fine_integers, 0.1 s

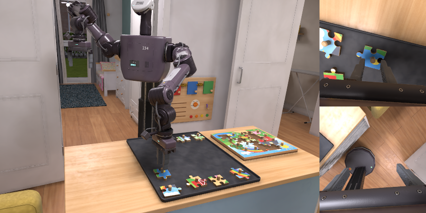R 367 -249 384, 0 0 -100, 0 -100 0, 110. L 637 306 54, 0 0 -100, -68 -73 0, 36. Base. Camera 1464 525 547, -92 -27 -28, -29 95 5
36733,-24863,38406,-31411,7,34,11000,63666,30606,5444,-29178,11552,6,3598,0,0,0

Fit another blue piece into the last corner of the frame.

36727,-24867,38410,-31421,8,28,11000,63640,30647,5094,-29181,11546,14,3598,17,-6,-2
